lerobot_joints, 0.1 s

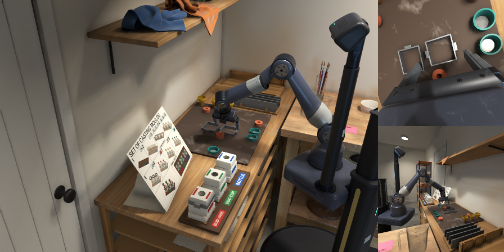R joints -34 47 75 -32 63 109, 543 200 78, 25 -40 -88, -86 -51 -1, 110. Torso joints 511. Base. Camera -743 1324 1050, 72 -49 -50, -57 -82 -1
{"j1.pos": -34.1, "j2.pos": 46.7, "j3.pos": 75.1, "j4.pos": -31.9, "j5.pos": 63.2, "j6.pos": 109.5, "grip.pos": 100, "t1.pos": 511.0, "forward.pos": 0.0, "left.pos": 0.0, "turn_left.pos": 0.0}

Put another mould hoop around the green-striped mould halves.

{"j1.pos": -33.9, "j2.pos": 47.7, "j3.pos": 75.2, "j4.pos": -32.2, "j5.pos": 62.2, "j6.pos": 110.0, "grip.pos": 100, "t1.pos": 511.1, "forward.pos": 0.1, "left.pos": 0.0, "turn_left.pos": 0.0}
